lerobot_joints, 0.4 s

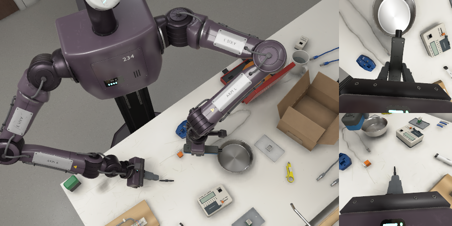R joints 33 51 -88 108 -13 -14 -139, 353 -20 799, 25 66 -71, 94 -35 0, 0. L joints 95 46 -126 124 -60 -15 48, 332 181 879, -1 0 -100, 91 -42 0, 33. Torso joints 797. Base. Camera 805 15 2151, -46 8 -88, 33 94 -9
{"right_j1.pos": 33.4, "right_j2.pos": 51.1, "right_j3.pos": -87.6, "right_j4.pos": 107.9, "right_j5.pos": -13.1, "right_j6.pos": -14.3, "right_j7.pos": -139.4, "right_grip.pos": 0, "left_j1.pos": 94.6, "left_j2.pos": 45.6, "left_j3.pos": -126.0, "left_j4.pos": 123.8, "left_j5.pos": -60.2, "left_j6.pos": -14.6, "left_j7.pos": 48.4, "left_grip.pos": 30, "t1.pos": 797.1, "forward.pos": 0.0, "left.pos": 0.0, "turn_left.pos": 0.0}

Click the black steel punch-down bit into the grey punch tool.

{"right_j1.pos": 33.1, "right_j2.pos": 50.7, "right_j3.pos": -87.7, "right_j4.pos": 107.1, "right_j5.pos": -12.7, "right_j6.pos": -14.0, "right_j7.pos": -139.7, "right_grip.pos": 0, "left_j1.pos": 93.1, "left_j2.pos": 48.7, "left_j3.pos": -124.6, "left_j4.pos": 118.0, "left_j5.pos": -59.9, "left_j6.pos": -12.7, "left_j7.pos": 24.8, "left_grip.pos": 1, "t1.pos": 801.9, "forward.pos": -0.2, "left.pos": 0.1, "turn_left.pos": 0.0}
